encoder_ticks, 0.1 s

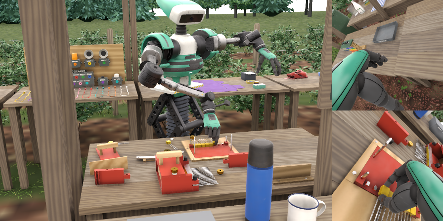R joints 72 51 -107 114 28 -82 118, 423 -214 873, 0 -2 -100, 80 -60 1, 8, tips 15 31 124, 16 63 125, 7 45 62, -10 43 56, -22 42 51. L joints 98 74 -86 129 68 -76 57, 440 231 1153, 0 0 -100, -100 0 0, 96, tips 15 12 123, 21 -106 124, 4 -106 125, -13 -107 122, -28 -104 102. Torso joints 366. Base. Camera 1408 -1510 1505, -69 67 -28, 71 71 -3
2863,2626,825,3343,2362,1114,3386,8,15,31,124,16,63,125,7,45,62,-10,43,56,-22,42,51,3165,2894,1069,3510,2816,1187,2694,96,15,12,123,21,-106,124,4,-106,125,-13,-107,122,-28,-104,102,366,0,0,2048

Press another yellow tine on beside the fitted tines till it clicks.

2859,2624,824,3339,2359,1117,3388,0,16,38,122,17,56,123,7,45,62,-10,44,55,-21,42,51,3165,2894,1069,3510,2816,1187,2694,96,15,12,123,21,-106,124,4,-106,125,-13,-107,122,-28,-104,102,366,0,0,2048
